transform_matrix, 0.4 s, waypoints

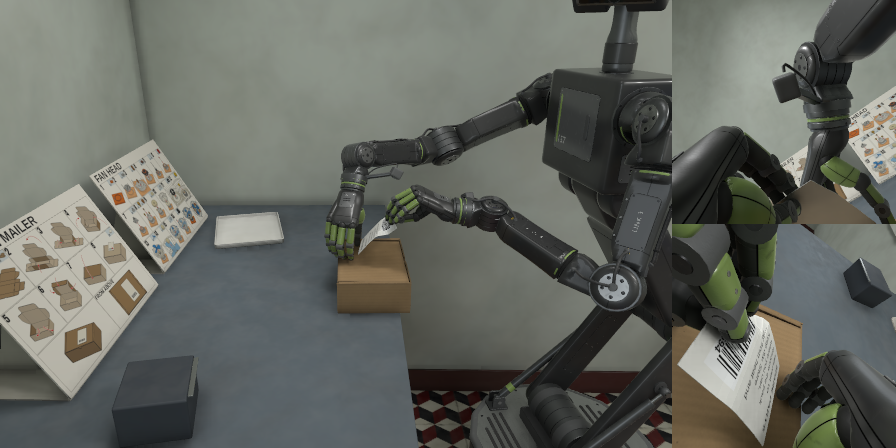R 610 -13 93, -5 -10 -99, 45 89 -11, 50, tips 15 14 124, 21 79 125, 4 79 125, -12 80 122, -27 82 109. L 525 26 184, 84 -13 -52, -52 5 -85, 0, tips 16 -40 123, 22 -50 125, 4 -51 125, -12 -46 121, -27 -49 110. Base. Camera 757 1133 605, -9 -93 -36, -99 10 -2
right matrix: -0.892 0.449 -0.048 0.610 0.451 0.886 -0.103 -0.013 -0.004 -0.113 -0.994 0.093; gripper: 0.050; thumb: 0.015 0.014 0.124; index: 0.021 0.079 0.125; middle: 0.004 0.079 0.125; ring: -0.012 0.080 0.122; little: -0.027 0.082 0.109
left matrix: -0.139 -0.521 0.842 0.525 -0.990 0.054 -0.130 0.026 0.022 -0.852 -0.524 0.184; gripper: 0.000; thumb: 0.016 -0.040 0.123; index: 0.022 -0.050 0.125; middle: 0.004 -0.051 0.125; ring: -0.012 -0.046 0.121; little: -0.027 -0.049 0.110
base: 0.000 0.000 0.000

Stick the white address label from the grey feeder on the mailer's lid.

right matrix: -0.888 0.455 -0.066 0.608 0.460 0.880 -0.121 -0.018 0.003 -0.138 -0.990 0.086; gripper: 0.052; thumb: 0.015 0.015 0.125; middle: 0.003 0.084 0.127; little: -0.027 0.083 0.109
left matrix: 0.029 -0.415 0.909 0.537 -0.999 -0.042 0.013 0.029 0.032 -0.909 -0.416 0.192; thumb: 0.017 -0.052 0.118; index: 0.020 -0.041 0.121; middle: 0.004 -0.047 0.123; little: -0.027 -0.050 0.110
base: 0.000 -0.001 0.000
